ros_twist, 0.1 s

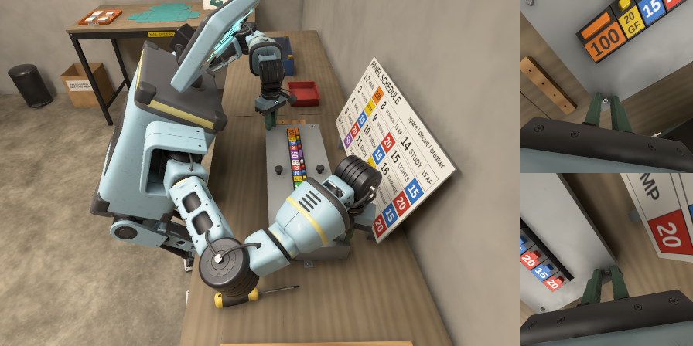R 441 -499 935, 1 1 -100, 84 -54 0, 18. L 397 25 935, 0 0 -100, -86 -50 0, 17. Base. Camera 159 -884 1565, 15 72 -68, 97 -23 -2

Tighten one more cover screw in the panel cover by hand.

right_twist: {linear: {x: 0.003, y: 0.003, z: -0.004}, angular: {x: -0.05, y: 0.02, z: 2.08}}
right_gripper: {position: 0.018}
left_twist: {linear: {x: -0.003, y: 0.000, z: 0.000}, angular: {x: 0.03, y: -0.02, z: 2.08}}
left_gripper: {position: 0.018}
cmd_vel: {linear: {x: 0.002, y: 0.001}, angular: {z: 0.01}}
